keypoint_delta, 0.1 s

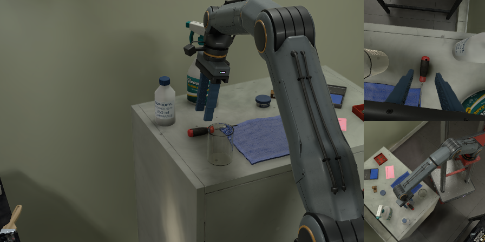R 57 834 1534, -16 99 -6, -35 0 94, 52. Camera 908, 0 49 87, 100 1 0

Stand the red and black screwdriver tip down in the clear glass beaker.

R496510499
